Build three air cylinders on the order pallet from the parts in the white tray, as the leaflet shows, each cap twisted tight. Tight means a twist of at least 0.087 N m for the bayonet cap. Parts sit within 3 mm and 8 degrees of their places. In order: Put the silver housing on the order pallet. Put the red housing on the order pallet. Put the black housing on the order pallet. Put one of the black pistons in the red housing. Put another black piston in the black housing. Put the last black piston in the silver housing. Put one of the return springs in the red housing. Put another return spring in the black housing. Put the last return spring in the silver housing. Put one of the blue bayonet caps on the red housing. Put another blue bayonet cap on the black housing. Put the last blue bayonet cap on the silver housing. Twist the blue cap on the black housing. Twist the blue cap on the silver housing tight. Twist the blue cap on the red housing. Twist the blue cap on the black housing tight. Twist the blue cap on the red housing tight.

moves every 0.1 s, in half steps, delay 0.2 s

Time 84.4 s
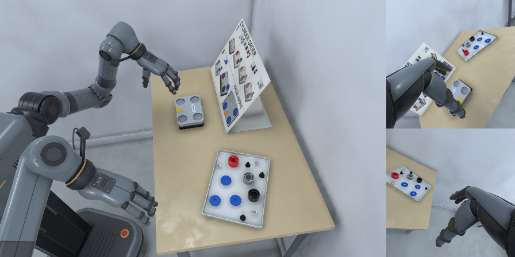C551 R452647322500600500596500472096t517487622i529606624m506607625r482607621e394641254 L459667442500600500404500528096t517513622i529394623m506393625r482393621e387692462

hold
B505500494
B517500479
R504502496 B531499461
L512504490 B540498449
B540498449
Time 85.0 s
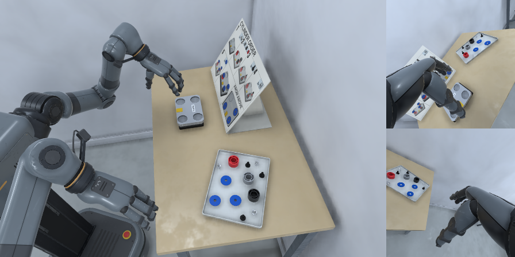C551 R455646314501600500594499466096t517487622i529606624m506607625r482607621e395641249 L469667434500600499406501534096t517513622i529394623m506393625r482393621e399692457

B531499461
B516499481
L485494513
R485492516
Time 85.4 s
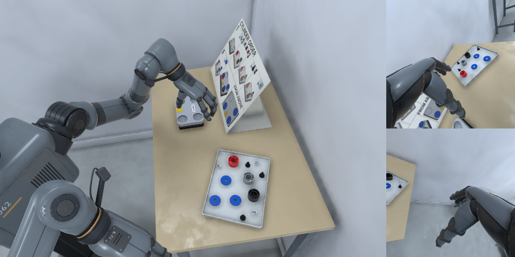C551 R464648292500600501589501455096t517487622i529606623m506607625r482607621e394641238 L492668409499600501411499545096t517513622i529394623m506393625r482393621e421692445

hold
hold
L507502493
hold
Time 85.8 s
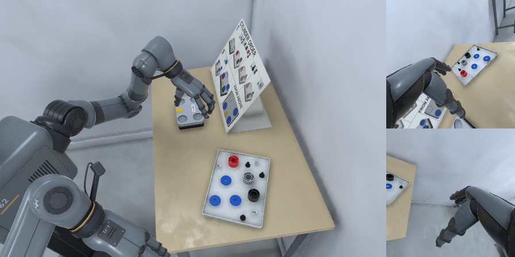C551 R462647296501600500590499456096t517487622i529606623m506607625r482607621e394641238 L489667413500600500410500544096t517513622i529394623m506393625r482393621e422692444

R494496503
hold
hold
hold
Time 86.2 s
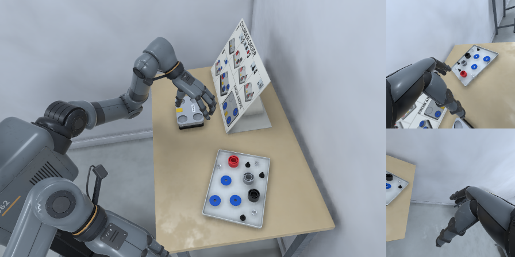C551 R462647295501600500590500455096t517487622i529606623m506607625r482607621e394641238 L490667412500600500410500545096t517513622i529394623m506393625r482393621e422692444

hold
Lr501513502
Lr504545493
Lr505560469
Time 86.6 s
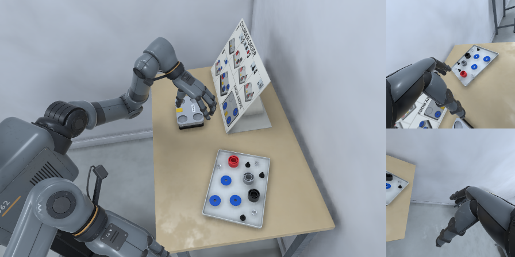C551 R463647294500600500589500455096t517487622i529606623m506607625r482607621e394641238 L490667412500600500410500545096t517513622i529394623m506393625r482394621e422692444

Lr503547451
Lr501521456
hold
hold
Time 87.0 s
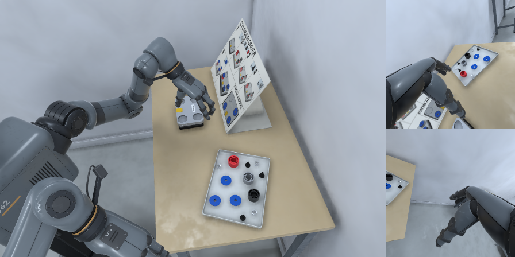C551 R462647294500600500589500455096t517487622i529606623m506607625r482607621e394641238 L490667412500600500410500545096t517513622i529394623m506393625r487458582e422692444

L515512487t500499500i500501500m500501500r500500497e493492510
L533526470t500494502i499506501m500507500e487480523
L548540460t500488502i499511501m500512500e487466532
L559548451t500486501i499514501m500512500e501472520
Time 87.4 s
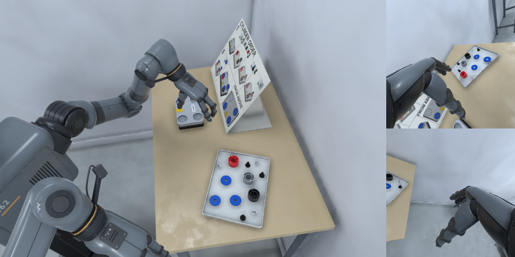C551 R462647294500600500589500455096t517487622i529606623m506607625r482607621e394641238 L492669410500600500411500545096t517513622i529395624m506394625r487460567e422691445

L563552446t500489500i499512500m500512500e518486501
L564552445t500491499i499511500m500512500
L564554445t500495500i500504500m500505500
L564552445t500494500i500504500m500505500
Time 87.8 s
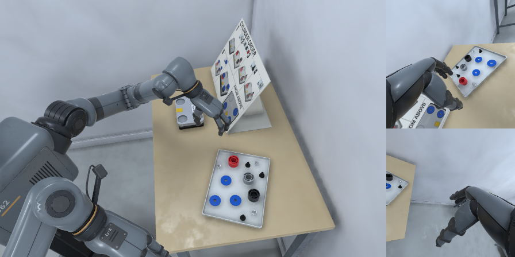C551 R462647294500600500589500455096t517487622i529606623m506607625r482607621e394641238 L505679399499600500411499545070t517497624i527412625m506410625r487460567e423685449

L564552445t500495500i500501500m500501500
L564552445t500487500i500506500m500505500r500500498
L564554445t500499500i500501500m500501500r500500499
L561554448m500501500r500500501
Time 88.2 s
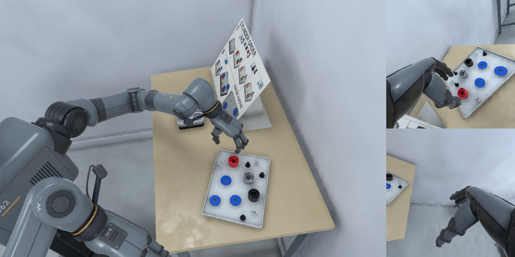C551 R462647294500600500589500455096t517487622i529606623m506607625r482607621e394641238 L519691387499600501411499545057t517490624i527416625m506415625r487460567e431684444

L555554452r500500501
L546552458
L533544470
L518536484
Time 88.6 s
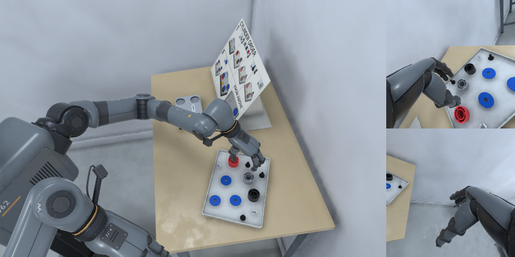C551 R463647294500600500589500455096t517487622i529606623m506607625r482607621e394641238 L532703377499600500411499545056t517489624i527417625m506417625r487460567e440685435

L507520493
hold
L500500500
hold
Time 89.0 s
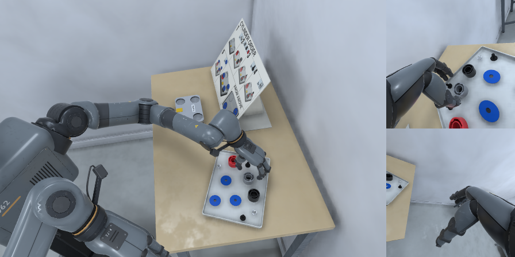C551 R462647294500600500589500455096t517487622i529606623m506607625r482607621e394641238 L536709374499600500411499545056t517490624i527417625m506417625r487460567e442687431

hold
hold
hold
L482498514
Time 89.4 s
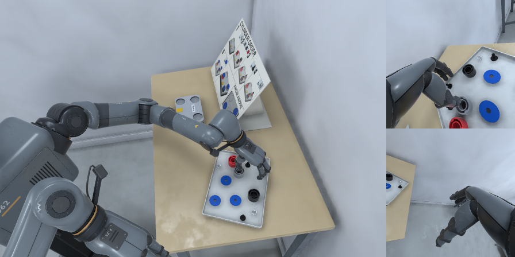C551 R462647294500600500589500455096t517487622i529606623m506607625r482607621e394641238 L536709374500600500411500545056t517490624i527417625m506417625r487460567e442687431

L466500528
L463500531
L470498527
L484500515
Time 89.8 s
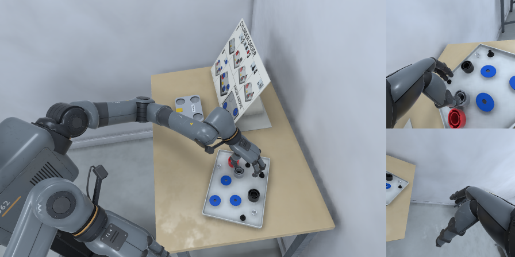C551 R462647294500600500589500455096t517487622i529606623m506607625r482607621e394641238 L531709377500600500411500545056t517490624i527417625m506417625r487460567e439688434

hold
hold
hold
L496512496
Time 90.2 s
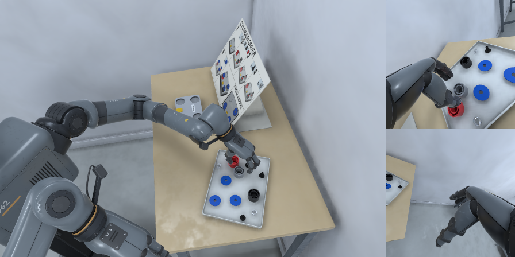C551 R462647294500600500589500455096t517487622i529606623m506607625r482607621e394641238 L528709380500600500411500545056t517490624i527417625m506417625r487460567e435688438

L494526495
L497532494
L500532497
L500526500
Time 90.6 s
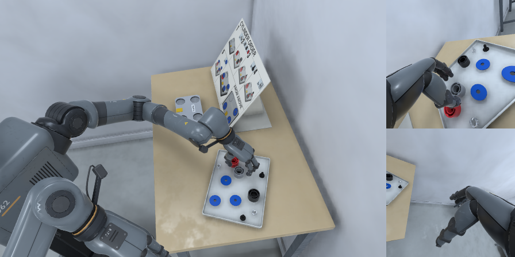C551 R462647294500600500589500455096t517487622i529606623m506607625r482607621e394641238 L527713379500600500411500545056t517490624i527417625m506417625r487460567e434689437

L499516501
L499508499
L499502499
hold
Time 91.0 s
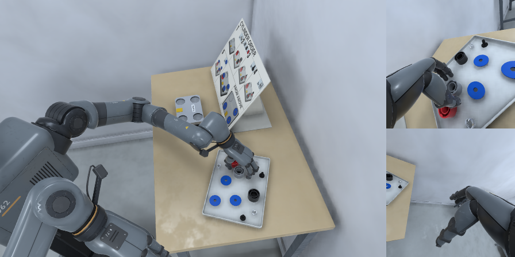C551 R462647294500600500589500455096t517487622i529606623m506607625r482607621e394641238 L527718379500600500411500545056t517490624i527417625m506417625r487460567e433691437

Lt500497500i500503500m500503500
Lt500495500i500505500m500505500
Lt500495500m500505500
Lt500496500i500505500m500505500
Lt500496500i500505500m500505500
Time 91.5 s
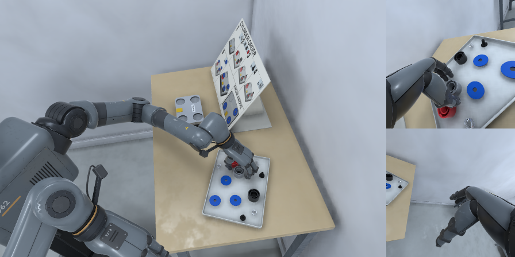C551 R462647294500600500589500455096t517487622i529606623m506607625r482607621e394641238 L527718379500600500411500545049t517486624i526421625m506420625r487460567e432691437

Lt500496500i500505500m500505500
Lt500496500i499505500m500505500
Lt500496500i499505500m500505500
Lt500496500i499505500m500505500
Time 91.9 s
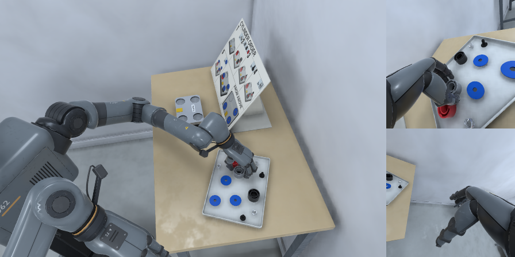C551 R462647294500600500589500455096t517487622i529606623m506607625r482607621e394641238 L527718379500600500411500545040t517482624i526426625m506426625r487460567e432691437

L500500500t500499500i500501500m500501500
Lt500494499i500503499m500502499r500500499
Lt501488498i500505499m500504498r500500497
Lt501486497i500506498m500506498
Lr500500497
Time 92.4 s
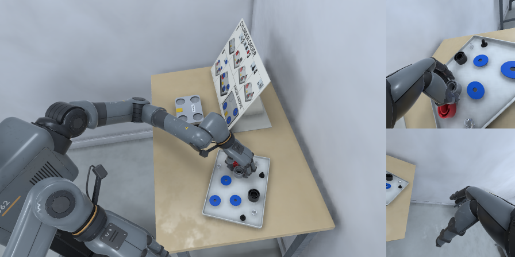C551 R462647294500600500589500455096t517487622i529606623m506607625r482607621e394641238 L527718379500600500411500545034t517480624i526430625m506429625r487460566e432691437

Lt501486497i499508498m500507498r500500497
Lr500500497
Lr500500497
L500496500
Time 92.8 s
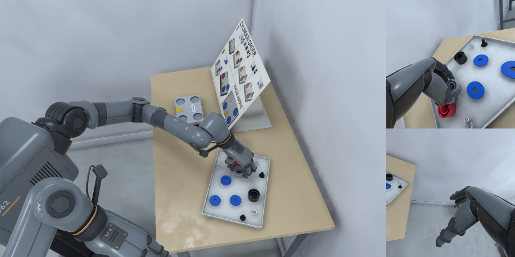C551 R462647294500600500589500455096t517487622i529606623m506607625r482607621e394641238 L527718379500600500411500545033t517479623i526430624m506430624r487460562e432691437

L500474500r500499497
L499448501
L491434516
L483434533r500499498
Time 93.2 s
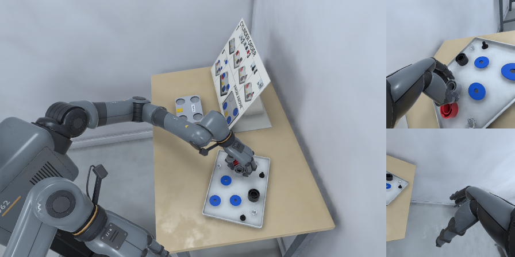C551 R462647294500600500589500455096t517487622i529606623m506607625r482607621e394641238 L527712379500600500411500545033t517479623i526430624m506430624r487459558e434690438

L473452559
L462474579
L457490591
L456498595
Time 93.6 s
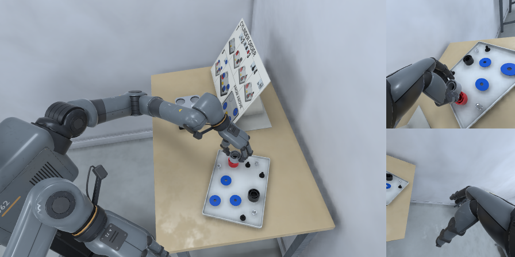C551 R462647294500600500589500455096t517487622i529606623m506607625r482607621e394641238 L523702389500600500411500545033t517479623i526430624m506430624r487458556e431686442

L456502595
L455502594
L455500594
L455502597
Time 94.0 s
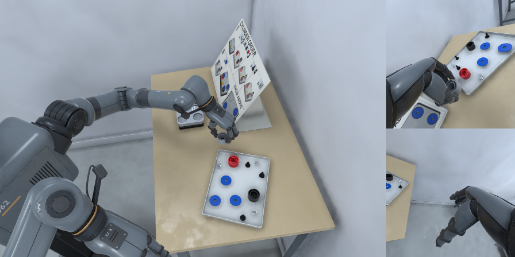C551 R462647294500600500590500455096t517487622i529606623m506607625r482607621e394641238 L513702409500600500411500545033t517479623i526430624m506430624r487458556e416687450

L455502597
L456504595
L459506590
L463508582
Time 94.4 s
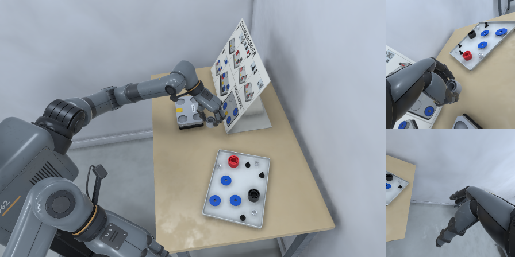C551 R462647294500600500589500455096t517487622i529606623m506607625r482607621e394641238 L502702430500600500411500545033t517479623i526430624m506430624r487458556e403689454

L471514561500500500500
L480518539
L491512519
hold
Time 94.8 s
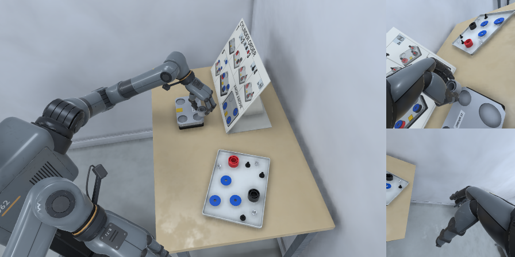C551 R462647295500600500589500455096t517487622i529606623m506607625r482607621e394641238 L495704445501600500411501545033t517479623i526430624m506430624r487458556e393690454

hold
L500500500
L497502500502500504500
L487510496508500515500
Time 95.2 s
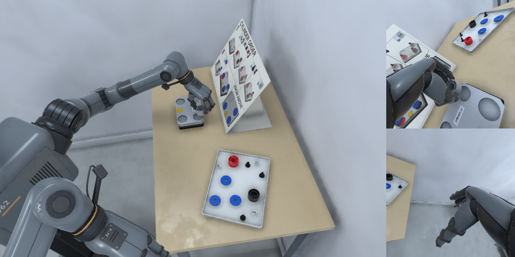C551 R462647294500600500589500455096t517487622i529606623m506607625r482607621e394641238 L494705447500600500411500545033t517479623i526430624m506430624r487458556e392691454

L479516494512500525500
L484516494511500521500
L496514496506500511500
L501512499
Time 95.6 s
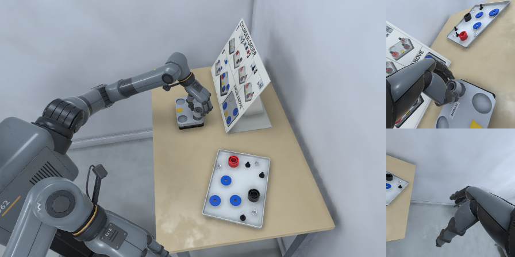C551 R462647294500600500589500455096t517487622i529606623m506607625r482607621e394641238 L491707446488599506411487544033t517479623i526430624m506430624r487458556e393688456

L501510499
L501510499499500499500
L500510500497500494500
L494508503491500481500
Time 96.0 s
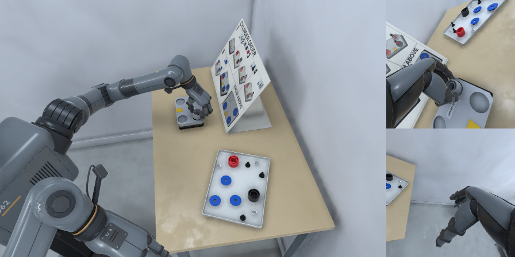C551 R462647295500600500589500455096t517487622i529606623m506607625r482607621e394641238 L491710446485599507412483544033t517479623i526430624m506430624r487458556e394687456

L490506505487500472500
L492504503491500481500
hold
hold
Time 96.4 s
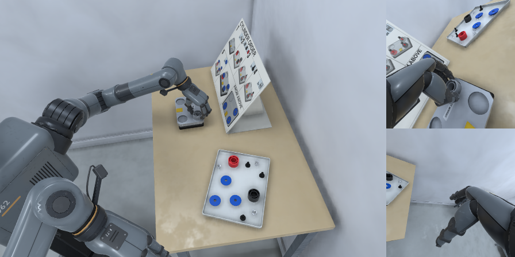C551 R462647294500600500589500455096t517487622i529606623m506607625r482607621e394641238 L490712446499600501411499545033t517479623i526430624m506430624r487458556e388692453

hold
hold
L499498501t500493499i500503500m500504499
Lt500501500i500501500m500501500
